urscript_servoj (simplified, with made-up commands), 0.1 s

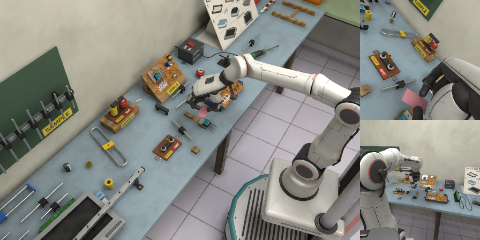R joints 22 -12 116 9 52 -52, 533 -107 128, -1 0 -100, 100 8 -1, 13, tips 25 43 155, 25 90 156, 9 64 89, -14 61 79, -31 59 73. Torso joints 270. Base. Camera 352 851 1257, 18 -60 -78, -96 -29 1
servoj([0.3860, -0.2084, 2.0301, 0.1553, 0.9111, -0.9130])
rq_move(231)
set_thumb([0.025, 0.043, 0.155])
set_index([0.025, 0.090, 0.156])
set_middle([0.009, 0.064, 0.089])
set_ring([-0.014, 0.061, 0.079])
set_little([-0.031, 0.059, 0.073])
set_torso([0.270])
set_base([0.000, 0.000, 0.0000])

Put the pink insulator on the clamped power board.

servoj([0.5008, -0.1188, 1.9602, 0.2756, 1.0499, -1.3107])
rq_move(255)
set_thumb([0.025, 0.049, 0.152])
set_index([0.026, 0.084, 0.154])
set_little([-0.030, 0.059, 0.073])
set_base([0.000, 0.000, -0.0001])
